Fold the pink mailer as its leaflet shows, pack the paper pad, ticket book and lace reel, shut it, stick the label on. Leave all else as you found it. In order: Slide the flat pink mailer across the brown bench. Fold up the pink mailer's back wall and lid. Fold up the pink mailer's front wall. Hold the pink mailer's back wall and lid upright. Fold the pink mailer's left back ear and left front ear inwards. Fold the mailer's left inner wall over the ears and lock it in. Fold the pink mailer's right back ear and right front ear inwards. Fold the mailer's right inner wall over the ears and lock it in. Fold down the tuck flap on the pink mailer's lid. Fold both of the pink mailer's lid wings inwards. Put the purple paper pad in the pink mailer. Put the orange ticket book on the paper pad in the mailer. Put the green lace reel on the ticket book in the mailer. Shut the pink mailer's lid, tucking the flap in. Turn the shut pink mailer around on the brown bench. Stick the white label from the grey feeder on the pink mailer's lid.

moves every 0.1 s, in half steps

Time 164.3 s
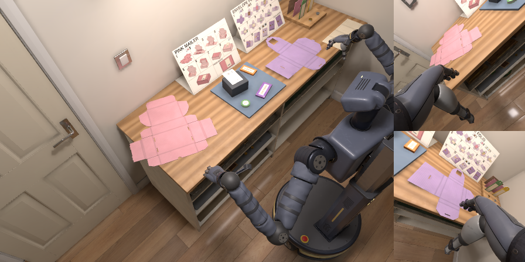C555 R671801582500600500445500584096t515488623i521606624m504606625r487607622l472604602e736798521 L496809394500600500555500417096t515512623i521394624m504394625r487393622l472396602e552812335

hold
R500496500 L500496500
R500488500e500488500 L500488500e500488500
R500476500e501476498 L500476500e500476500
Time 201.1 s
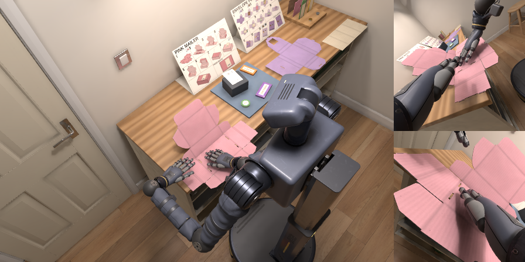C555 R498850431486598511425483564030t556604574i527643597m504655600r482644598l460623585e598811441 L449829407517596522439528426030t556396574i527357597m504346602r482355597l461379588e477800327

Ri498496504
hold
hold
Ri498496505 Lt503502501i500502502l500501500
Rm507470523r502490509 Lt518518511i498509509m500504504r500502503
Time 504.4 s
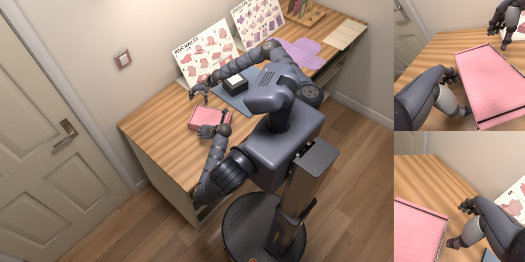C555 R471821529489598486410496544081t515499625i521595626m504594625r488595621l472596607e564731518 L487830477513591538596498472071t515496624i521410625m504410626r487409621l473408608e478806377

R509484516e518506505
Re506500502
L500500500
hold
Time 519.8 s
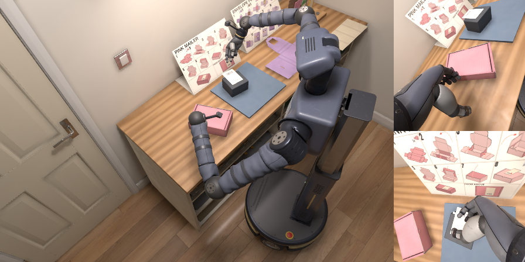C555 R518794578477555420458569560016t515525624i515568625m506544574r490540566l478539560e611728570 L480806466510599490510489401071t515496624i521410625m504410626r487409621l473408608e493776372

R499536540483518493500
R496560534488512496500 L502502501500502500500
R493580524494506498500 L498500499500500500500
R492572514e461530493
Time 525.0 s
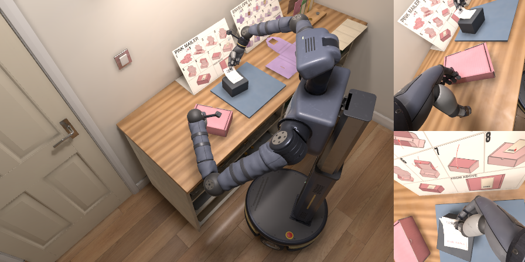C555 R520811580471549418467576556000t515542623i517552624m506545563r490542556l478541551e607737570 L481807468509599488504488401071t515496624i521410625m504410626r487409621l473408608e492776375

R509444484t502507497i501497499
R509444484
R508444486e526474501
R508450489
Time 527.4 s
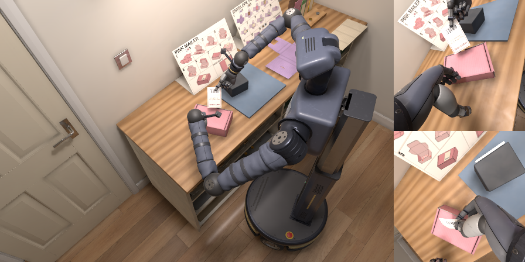C555 R498798524430549448513580558000t515542623i517553624m506545563r490543555l478542551e595729569 L481807468509599488504488401071t515496624i521410625m504410626r487409621l473408608e492776375

R486504471498512499500e497598493
R488504472498510499500e499616484
R486504471498512499500t503507498e492620473
R482504463498514499500t503508497i501494498e483636454
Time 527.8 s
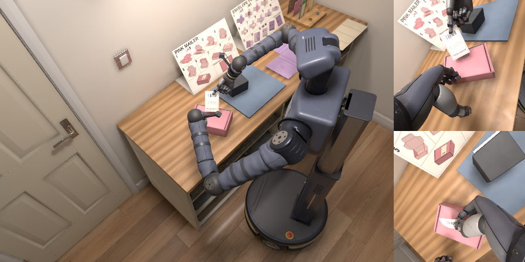C555 R495799518427550453519581556000t515542623i517553624m506545563r490543555l478542551e593752565 L481807468509599488504488401071t515496624i521410625m504410626r487409621l473408608e492776375

R479506456498516499500t503511496i501491497e473640434
R477508450498520499500t504513495i502489496e465636414
R472508442498522499500t504515494i502487494e452630391
R475508446498522499500t504517493i503485493e453604392
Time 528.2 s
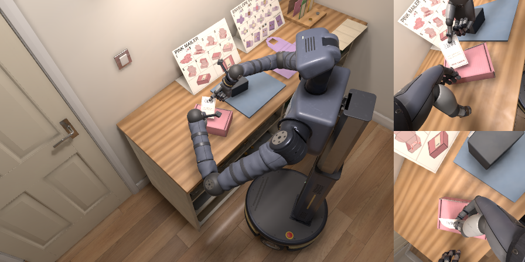C555 R489800508422550463528581552000t516542623i517553624m506545563r490543555l478542551e585781547 L481807468509599488504488401071t515496624i521410625m504410626r487409621l473408608e492776375

R486504468498514499500t504518492i503485493e474554436
R495500489t503513495i501489496
Rt501506498i498495498
Rt502506498
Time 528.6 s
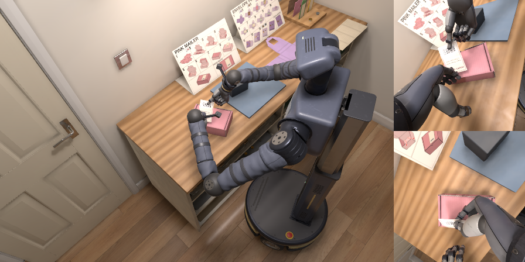C555 R488801504420551467531581549000t515543623i517553624m506545563r490543555l478542551e582788539 L481807468509599488504488401071t515496624i521410625m504410626r487409621l473408608e492776375

R498504499500500500500
R495514497500502497500i501495498e498516482
R496524495497504493500e498530464
R498530496497506491500e497532459
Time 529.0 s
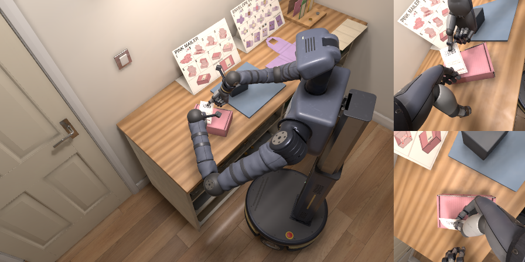C555 R487804504421552468534581548000t516542623i517553624m506545563r490543555l478542551e582791535 L481807468509599488504488401071t515496624i521410625m504410626r487409621l473408608e492776375

R499528502497504493500e501526464
R503524507497502498500e512520476
R505520513494502501500e519518487 L500504510
R506520516493500503500e524516490 L498514535
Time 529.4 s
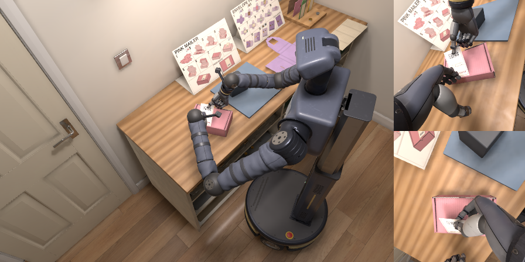C555 R487809505422553468537581545000t516542623i517553624m506545563r490543555l478542551e584796530 L481807468509599488504488401071t515496624i521410625m504410626r487409621l473408608e492776375

R504522515492500501500e525516488 L494516547
R505524513491500503500e525516486 L495510531
R505524511492500504500e525518486
R504524508492500504500e521516483
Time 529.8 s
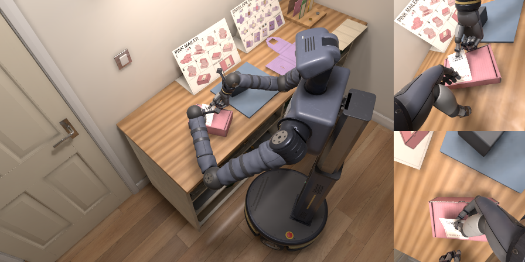C555 R488814508421550464535585540000t516542623i517553624m506545563r490543555l478542551e589799527 L480809475509599488504488401071t515496624i521410625m504410626r487409621l473408608e492777381

R502520504493500503500e518512485
R502512504e509506491
R500504503
hold
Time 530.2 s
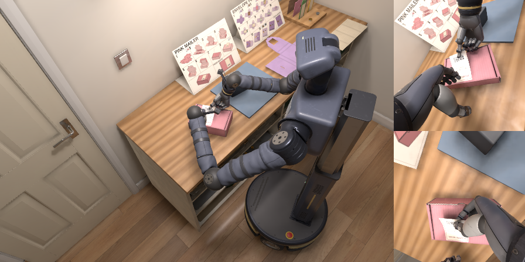C555 R489817509420548463534586537000t516542623i517553624m506545563r490543555l478542551e591801525 L480809475509599488504488401071t515496624i521410625m504410626r487409621l473408608e492777381

hold
hold
hold
hold
R501500498
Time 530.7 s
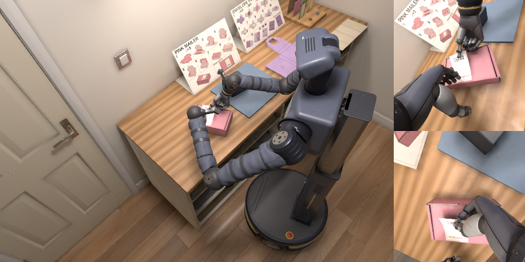C555 R489817509420548463534586537000t516542623i517553624m506545563r490543555l478542551e591801525 L480809475509599488504488401071t515496624i521410625m504410626r487409621l473408608e492777381

hold
hold
hold
R499500502 L506526536499502509500
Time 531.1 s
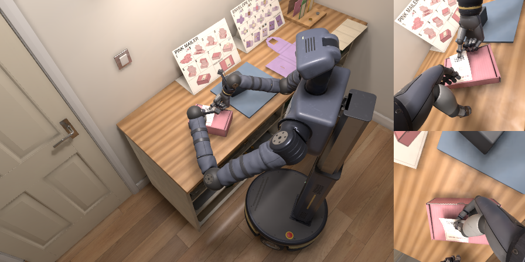C555 R489817508420548463534586537000t516542623i517553624m506545563r490543555l478542551e592801525 L480810475508599488504488401071t515496624i521410625m504410626r487409621l473408608e492777381

R498500506 L512550567499502516500
R499500509 L510552556500502514500
R500500510t502505499i500496499 L504542525
Rt501502500i500499500 L502532504
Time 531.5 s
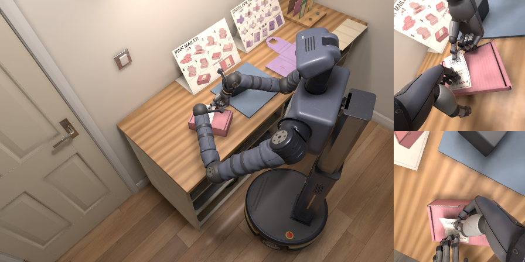C555 R489817510420548463534586537000t516542624i516554625m506545563r490543555l478542551e592801525 L481820485500599487504487401071t515496624i521410625m504410626r487409621l473408608e494780389

Rt500499500i500501500 L501522498
Rt500498500i500502500 L501516496
Rt500496500i500503500
Rt500495500i499505500
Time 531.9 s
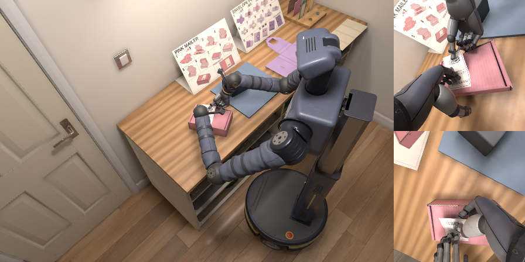C555 R489817510420548463534586537000t515539624i517556625m506545563r490543555l478542551e592801525 L481821485500599490504490401071t515496624i521410625m504411625r487409621l473408608e495781389

R500500503t500492500i499508500m500499505r500498504l501498503 Lm500499501
R509500504t500493500i499509500m500499504r500499503l501497505 Lm500498501
R520500509i499508501m500499507r500498506l501498506
R525500513i499505500m500500504
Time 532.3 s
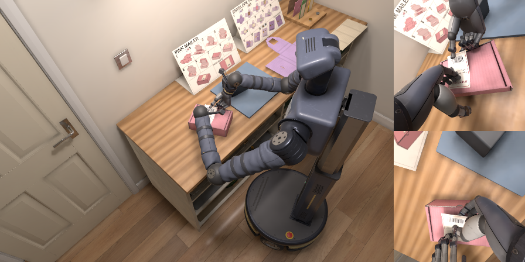C555 R491817510420547463534586537009t515532624i515567626m506544569r490541561l478539556e593801526 L481821485500600490504490401072t515496624i521410625m505408625r487409621l473408608e495781389

R525498517t500498501i499502500m500501504r500500502l500500504
R523498519m500500502r500500502l500500502 L498512496
R525496517i500499500m500500502r500500502 Lm499502501
R534488521i500498500m500500502r500500502l501500501 Lm499503501
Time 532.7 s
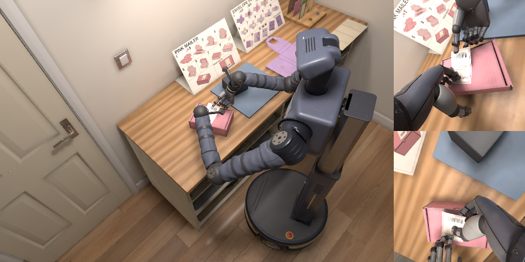C555 R496816513420548463534586537011t515530625i515568626m507544572r490541564l478539559e598801527 L481821485500600490503490401073t515496624i521410625m505407625r487409621l473408608e495781389

R542480524i500497500m500500502r500500502 Lm499504501
R529486515i500496500r500500502 Lm498504501
R509496504m500500502 Lm499505501
R498500499
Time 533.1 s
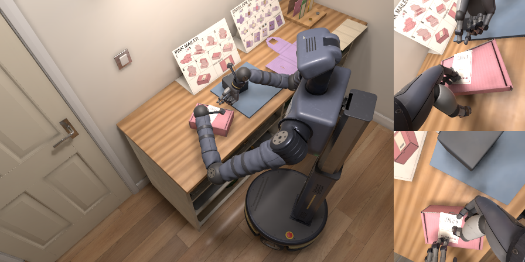C555 R501814516420548463534586537009t515530625i515564626m507544574r490541566l479539559e603800530 L481821486500600490504490401073t515496624i521410625m504407625r487409621l473408608e495781389

Ri500499500 Lm499505501
Lm499506501
hold
R497502500
